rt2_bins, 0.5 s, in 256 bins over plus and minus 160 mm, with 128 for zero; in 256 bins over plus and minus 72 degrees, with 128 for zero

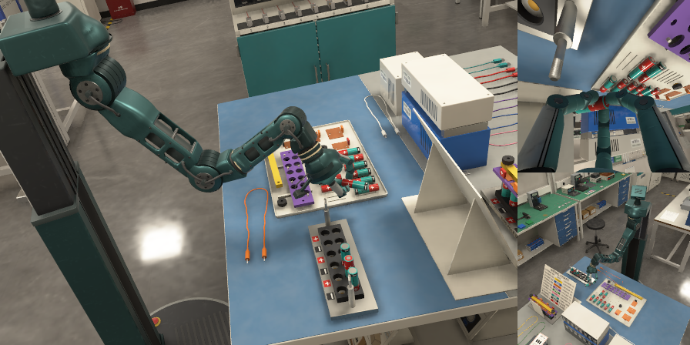R 590 -191 101, 53 22 -82, 17 92 36, 16, tips 0 -18 151, 11 6 150, -16 9 152. Base. Camera 202 -1139 880, 15 81 -57, 94 -29 -18

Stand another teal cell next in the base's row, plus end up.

0 130 93 153 161 105 83 253 127 128 129 129 128 128 127 127 128 128 128 128
